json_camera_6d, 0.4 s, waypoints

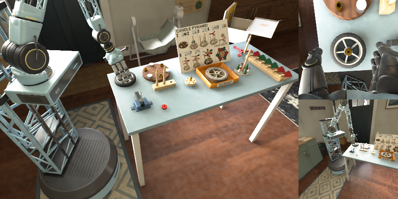R -168 -188 1227, 36 61 71, 26 66 -70, 152, tips 0 -92 176, 30 90 178, 0 91 178, -30 91 178. Base. Camera 803, -3 -71 -70
{"arm": {"position": [-0.168, -0.188, 1.227], "rotation": [0.897, -0.436, -0.076, 0.263, 0.665, -0.699], "gripper": 0.152, "thumb": [0.000, -0.092, 0.176], "index": [0.030, 0.090, 0.178], "middle": [0.000, 0.091, 0.178], "ring": [-0.030, 0.091, 0.178]}, "base": [0.000, 0.000, 0.000]}

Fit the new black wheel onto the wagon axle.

{"arm": {"position": [-0.166, -0.157, 1.256], "rotation": [0.897, -0.436, -0.074, 0.267, 0.669, -0.693], "gripper": 0.152, "thumb": [0.000, -0.091, 0.176], "index": [0.030, 0.089, 0.178], "middle": [0.000, 0.089, 0.178], "ring": [-0.030, 0.089, 0.178]}, "base": [0.000, 0.000, 0.000]}
